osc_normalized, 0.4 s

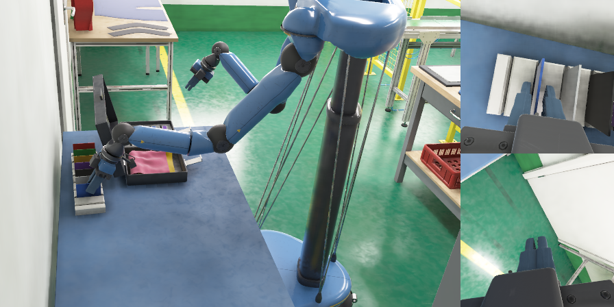R 522 -340 140, 57 0 -82, 82 0 57, 4. L 709 407 60, 46 19 -87, 39 -92 0, 20. Base. Camera 139 1868 1102, 7 -86 -50, -99 -12 8

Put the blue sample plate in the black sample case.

[0.000, 0.000, 0.000, 0.000, 0.000, 0.000, 0.85, 0.003, 0.000, -0.003, 0.000, 0.001, 0.014, 0.71, 0.000, 0.000, 0.000]
